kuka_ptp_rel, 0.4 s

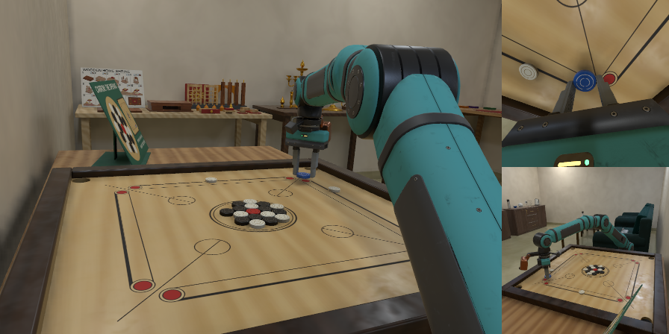R joints 17 48 48 0 83 29, 1046 -294 30, 0 0 -100, 72 70 0, 40. Base. Camera 107 215 289, 91 -34 -23, -33 -94 5

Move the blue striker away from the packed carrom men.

PTP_REL {A1 0.18, A2 1.12, A3 -2.08, A4 0.01, A5 1.14, A6 -0.98}
GRIP(37.8)
